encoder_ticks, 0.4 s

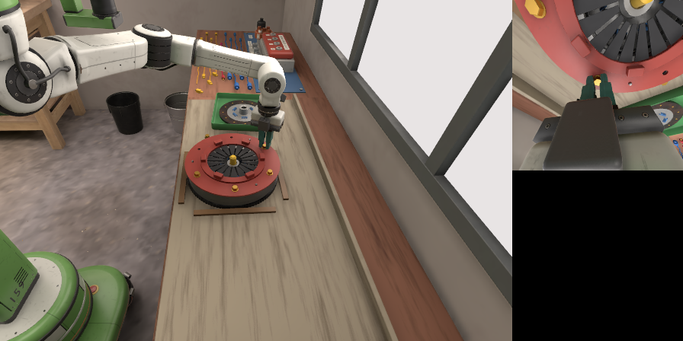R joints -72 81 99 69 -85 -79 111, 801 316 114, 0 -1 -100, -94 34 0, 13. Torso joints 544. Base. Camera 734 -451 696, 4 73 -68, 100 0 6
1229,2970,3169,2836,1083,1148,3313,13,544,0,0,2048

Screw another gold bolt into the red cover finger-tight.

1229,2968,3165,2836,1092,1148,3645,7,544,0,0,2048
